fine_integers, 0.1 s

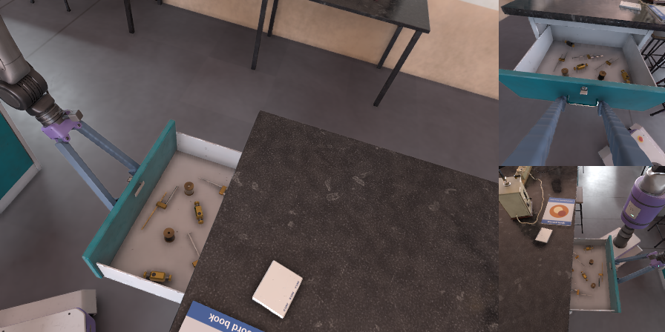R 547 322 750, 45 -31 -84, -57 -82 -1, 112. Camera 633 -315 1703, 28 54 -80, 94 -30 13
54733,32176,75028,27348,-8495,8168,11218

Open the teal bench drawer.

54551,32166,74696,27336,-8357,8128,13243
